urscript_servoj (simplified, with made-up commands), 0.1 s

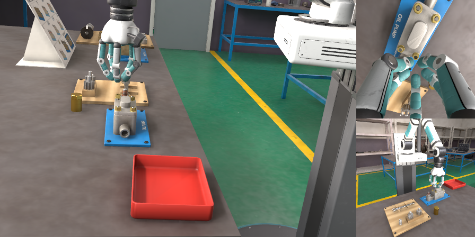R joints -12 38 102 0 40 27, 586 117 140, 0 0 -100, 97 -25 0, 21, tips 0 -19 147, 18 -6 147, 10 15 146, -10 14 146, -17 -6 147. Torso joints 715. Camera 346 1198 441, 6 -94 -35, -99 -10 9
servoj([-0.2172, 0.6681, 1.7831, -0.0003, 0.6894, 0.4723])
rq_move(222)
set_thumb([0.000, -0.019, 0.147])
set_index([0.018, -0.006, 0.147])
set_middle([0.010, 0.015, 0.146])
set_ring([-0.010, 0.014, 0.146])
set_little([-0.017, -0.006, 0.147])
set_torso([0.715])

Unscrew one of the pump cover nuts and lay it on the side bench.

servoj([-0.2168, 0.7127, 1.7732, 0.0001, 0.6549, 0.4681])
set_index([0.018, -0.005, 0.146])
set_middle([0.010, 0.015, 0.147])
set_ring([-0.011, 0.015, 0.146])
set_little([-0.017, -0.006, 0.146])
